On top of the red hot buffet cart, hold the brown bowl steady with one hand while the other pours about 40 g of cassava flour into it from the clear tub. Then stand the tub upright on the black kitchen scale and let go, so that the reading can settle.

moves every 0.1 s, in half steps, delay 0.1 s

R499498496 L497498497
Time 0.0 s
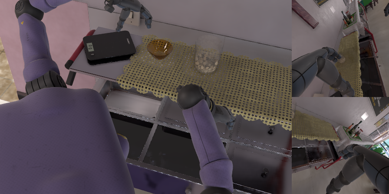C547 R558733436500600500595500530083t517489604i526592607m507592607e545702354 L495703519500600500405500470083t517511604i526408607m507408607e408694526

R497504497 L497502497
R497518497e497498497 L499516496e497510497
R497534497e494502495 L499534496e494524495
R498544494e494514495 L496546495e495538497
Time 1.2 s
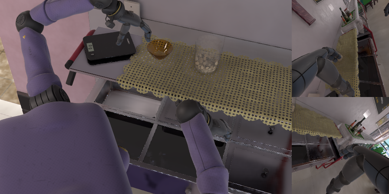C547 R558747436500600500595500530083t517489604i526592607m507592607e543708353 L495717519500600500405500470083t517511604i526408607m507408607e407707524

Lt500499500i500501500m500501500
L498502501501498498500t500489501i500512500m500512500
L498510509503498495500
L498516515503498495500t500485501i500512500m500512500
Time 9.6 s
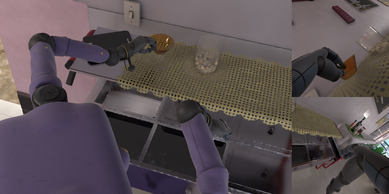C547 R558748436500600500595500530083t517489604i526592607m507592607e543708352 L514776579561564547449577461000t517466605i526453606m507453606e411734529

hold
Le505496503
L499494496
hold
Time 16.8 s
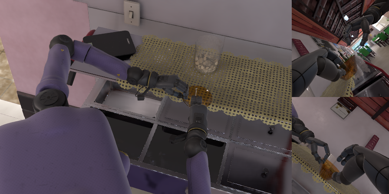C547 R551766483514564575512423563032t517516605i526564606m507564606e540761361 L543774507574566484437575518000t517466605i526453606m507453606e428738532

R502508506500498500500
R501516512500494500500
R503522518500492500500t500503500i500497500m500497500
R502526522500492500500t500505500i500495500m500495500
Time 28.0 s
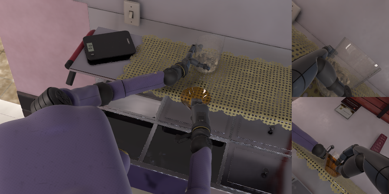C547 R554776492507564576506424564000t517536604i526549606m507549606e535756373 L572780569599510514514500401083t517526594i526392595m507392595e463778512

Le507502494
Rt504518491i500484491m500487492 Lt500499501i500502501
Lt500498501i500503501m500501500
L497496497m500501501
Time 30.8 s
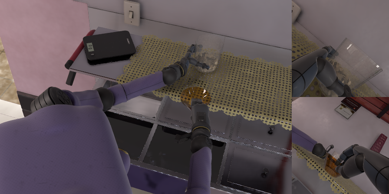C547 R554776493507564576506424564000t517536604i526549606m507549606e535756373 L571780570598510514514500401083t517523596i526396598m507396598e464781508

L494496500m500499500
hold
Lm500499500
hold
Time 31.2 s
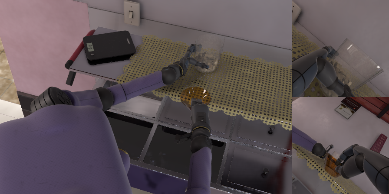C547 R554776492507564576506424564000t517536604i526549606m507549606e535756373 L570780571598510514514500401083t517522597i526396598m507396598e464781508

hold
hold
hold
hold
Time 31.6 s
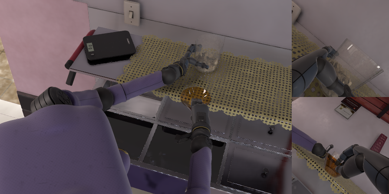C547 R554776492507564576506424564000t517536604i526549606m507549606e535756373 L570780571598510514514500401083t517522597i526396598m507396598e464781508

Rt503518492i500485492m500486492
hold
hold
hold
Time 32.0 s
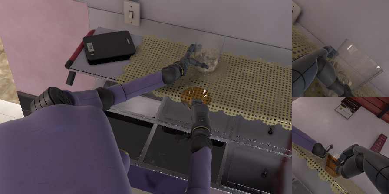C547 R554776492507564576506424564000t517536604i526548606m507548606e535756373 L570780571598510514514500401083t517522597i526396598m507396598e464781508

hold
hold
hold
hold
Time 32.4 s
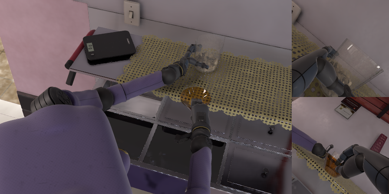C547 R554776492507564576506424564000t517535604i526548606m507548606e535756373 L570780571598510514514500401083t517522597i526396598m507396598e464781508

hold
hold
hold
hold
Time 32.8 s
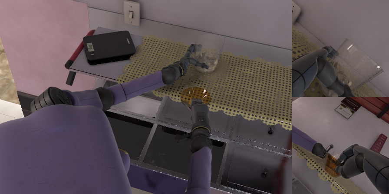C547 R554776492507564576506424564000t517535604i526548606m507548606e535756373 L570780571598510514514500401083t517522597i526396598m507396598e464781508

hold
hold
hold
hold
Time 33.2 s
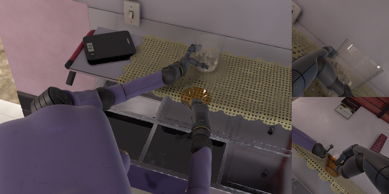C547 R554776492507564576506424564000t517535604i526548606m507548606e535756373 L570780571598510514514500401083t517522597i526396598m507396598e464781508

hold
hold
hold
hold
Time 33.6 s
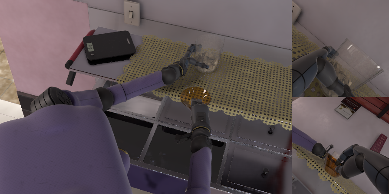C547 R554776492507564576506424564000t517535604i526548606m507548606e535756373 L570780571598510514514500401083t517522597i526396598m507396598e464781508

hold
hold
hold
hold
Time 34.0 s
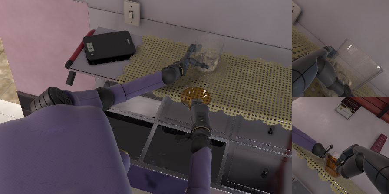C547 R554776492507564576506424564000t517535604i526548606m507548606e535756373 L570780571598510514514500401083t517522597i526396598m507396598e464781508

hold
hold
hold
hold
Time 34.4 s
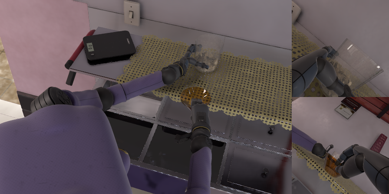C547 R554776492507564576506424564000t517535604i526548606m507548606e535756373 L570780571598510514514500401083t517522597i526396598m507396598e464781508

hold
hold
hold
hold
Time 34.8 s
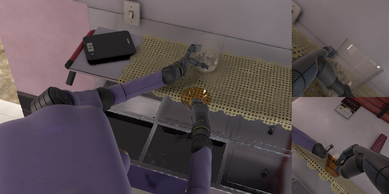C547 R554776492507564576506424564000t517535604i526548606m507548606e535756373 L570780571598510514514500401083t517522597i526396598m507396598e464781508

hold
hold
hold
hold
